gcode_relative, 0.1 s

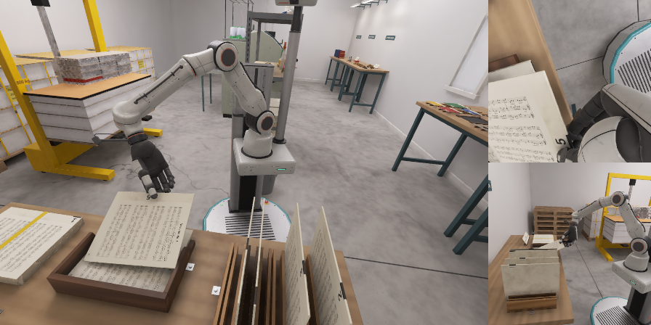R 486 -432 132, 86 41 -30, -35 7 -93, 0, tips 22 59 176, 29 78 178, 6 76 177, -17 70 171, -39 76 155. Camera 1087 -243 616, -85 15 -51, 14 99 5

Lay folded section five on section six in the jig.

G91 G1 X-3.9 Y2.0 Z-21.9 A-0.3 B-1.9 C0.0 S0.2
